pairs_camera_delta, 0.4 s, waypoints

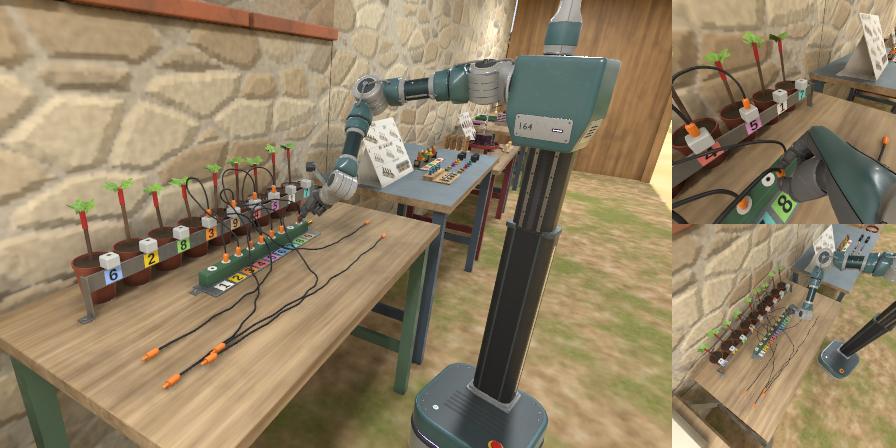R -117 -29 1327, -67 67 32, 7 -36 93, 0, tips 8 37 124, 16 58 126, 6 45 63, -10 43 56, -22 41 51. Base. Camera 558, 6 -93 -37

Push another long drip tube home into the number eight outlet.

position x=-22 y=+6 z=+0 rotation rx=+0.0 ry=-0.1 rz=+0.2 thumb thumb_x=+5 thumb_y=+10 thumb_z=-3 index index_x=+1 index_y=-10 index_z=-3 middle middle_x=+0 middle_y=+0 middle_z=+0 ring ring_x=+0 ring_y=+0 ring_z=+0 little little_x=+1 little_y=-1 little_z=+1 | base forward=+0 left=+0 turn_left=+0.0
